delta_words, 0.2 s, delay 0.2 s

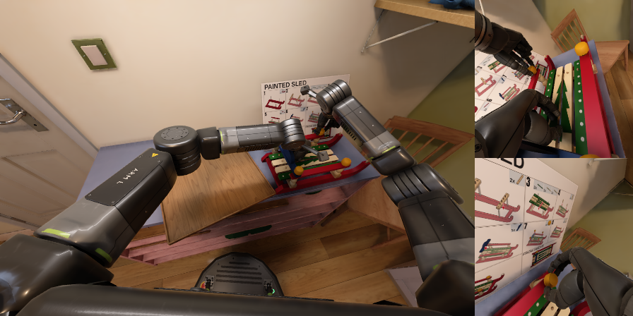R 353 444 514, 0 100 -1, 77 0 64, 26, tips 15 25 124, 24 65 125, 6 66 125, -9 41 58, -21 40 52. L 236 501 399, 0 100 1, -72 0 -69, 15, tips 15 -32 125, 23 -62 126, 7 -63 126, -10 -40 66, -21 -39 60. Base. Head 3 49. Camera 581, 0 78 63, 100 0 0

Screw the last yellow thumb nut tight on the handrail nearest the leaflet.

R right 0 ccw 51 open 5t499499500i500505500m500504500r500500502l500500501 L left 3 down 18 near 2 tipaway 0 open 9t503509502i500500500m499498500r500500499l500500499 B500500500
